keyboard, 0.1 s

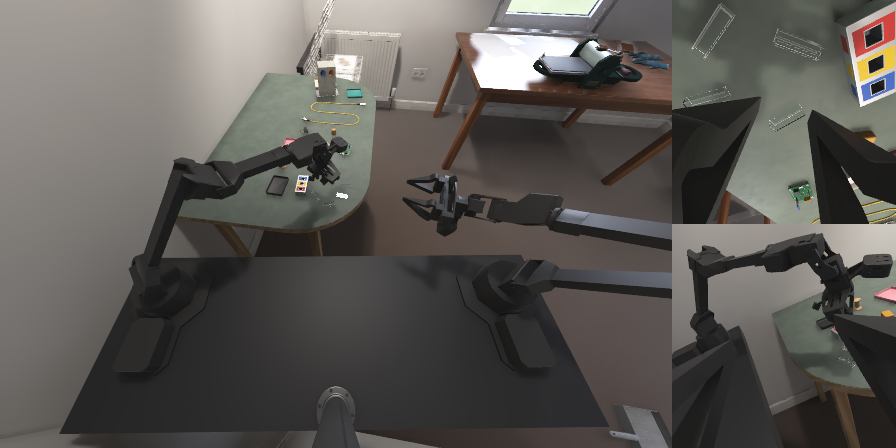R 186 427 382, -94 5 33, 34 9 94, 66. L -53 603 599, -1 97 25, -71 -18 69, 33. Camera 1494, 0 83 55, 100 0 0

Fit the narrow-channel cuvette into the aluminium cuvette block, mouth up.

L> a2 s2 e8 j4
